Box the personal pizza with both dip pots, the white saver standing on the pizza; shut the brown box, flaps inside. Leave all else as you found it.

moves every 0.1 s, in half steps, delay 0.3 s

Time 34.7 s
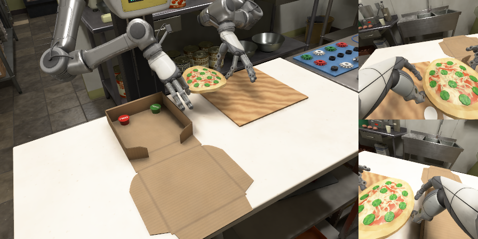C537 R491619447534591522534510407076t515528634i525575635m505665611r481656605e383598478 L530619471464591481434490574076t515472634i525426635m505335610r481344605e576599574

R420498447500504500500 L412496437
R420498447500504500500 L414496438498502500500e438492421
R419496449500504500500 L414496438498502500500e437488424
R419496449498504500500 L414496438498504502500e434486428
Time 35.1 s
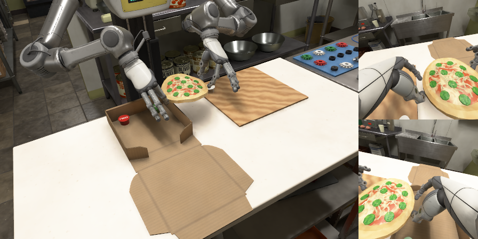C537 R476619436535591522532510406076t515528634i525575635m505665611r481656605e368592479 L515619459464591482435489575076t515472634i525426635m505335610r481344605e565600557

R421498450498504500500 L413498440e431486431
R430502454500504500500 L424502446498502500500
R443510463500504500500 L436510455498502500500
R464524478 L458524470
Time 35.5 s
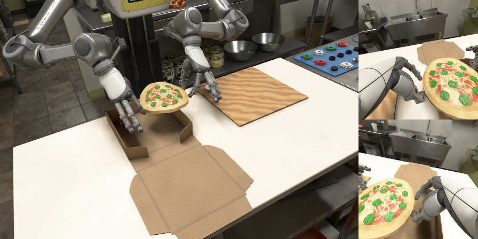C537 R458619425535591521530510405076t515528634i525575635m505665611r481656605e355585482 L498619446463591483437489577076t515472634i525426635m505335610r481344605e552598543

R483538492 L474536486
R500546502 L488546497
R505550505 L494550501
R507550506498502502500 L496550501500500500500e488510506
